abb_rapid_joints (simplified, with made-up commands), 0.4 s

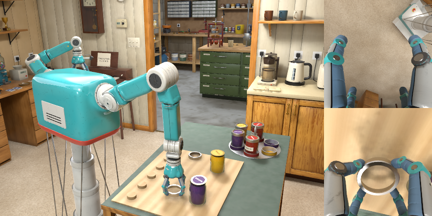R joints 11 122 -93 124 -110 8 -58, 54 -580 879, 0 0 -100, -18 -98 0, 64, tips 0 -38 123, 38 0 123, 0 39 123, -39 0 123. L joints 46 92 -16 112 -73 113 -52, 346 439 1198, 0 0 -100, 0 -100 0, 126, tips 0 73 123, 73 0 123, 0 -73 123, -73 0 123. Torso joints 524. Base. Camera -842 -1293 1645, 72 62 -33, 64 -76 -3
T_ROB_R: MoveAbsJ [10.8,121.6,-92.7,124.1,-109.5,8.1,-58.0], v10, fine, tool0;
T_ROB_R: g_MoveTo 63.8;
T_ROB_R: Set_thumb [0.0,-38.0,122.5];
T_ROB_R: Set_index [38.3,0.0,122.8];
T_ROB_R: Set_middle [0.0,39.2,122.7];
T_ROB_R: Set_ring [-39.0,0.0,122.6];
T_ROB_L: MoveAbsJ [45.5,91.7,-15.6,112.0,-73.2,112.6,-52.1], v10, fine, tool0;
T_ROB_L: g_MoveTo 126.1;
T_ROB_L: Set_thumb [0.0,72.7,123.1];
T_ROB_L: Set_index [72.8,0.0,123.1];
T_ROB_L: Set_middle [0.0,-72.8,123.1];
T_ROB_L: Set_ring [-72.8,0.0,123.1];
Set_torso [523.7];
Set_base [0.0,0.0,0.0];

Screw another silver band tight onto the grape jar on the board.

T_ROB_R: MoveAbsJ [18.6,133.8,-96.6,128.4,-67.3,13.6,-101.7], v200, fine, tool0;
T_ROB_R: g_MoveTo 49.0;
T_ROB_R: Set_thumb [0.0,-9.8,111.9];
T_ROB_R: Set_index [-1.6,0.0,104.3];
T_ROB_R: Set_middle [0.0,-1.1,104.0];
T_ROB_R: Set_ring [1.0,0.0,104.2];
T_ROB_L: MoveAbsJ [45.3,91.8,-15.5,112.0,-73.1,112.5,-52.2], v10, fine, tool0;
Set_base [-0.1,0.0,0.0];
